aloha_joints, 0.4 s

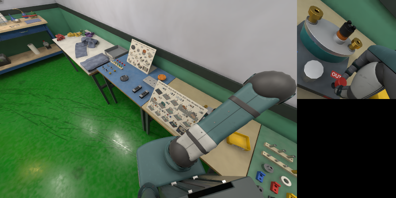R joints 70 36 131 -22 1, 227 -418 58, -1 4 -100, 33 -94 -4, 7, tips 16 31 124, 15 62 126, 7 44 64. Torso joints 694. Base. Camera 13 158 818, 59 -12 -80, -20 -98 0
[1.225, 0.635, 2.287, -0.381, 0.010, 0.07, 0.016, 0.031, 0.124, 0.015, 0.062, 0.126, 0.007, 0.044, 0.064, 0.694, 0.000, 0.000, 0.000]

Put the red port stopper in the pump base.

[1.228, 0.704, 2.251, -0.397, 0.032, 0.00, 0.016, 0.037, 0.123, 0.016, 0.056, 0.125, 0.006, 0.045, 0.064, 0.694, 0.000, 0.000, 0.000]
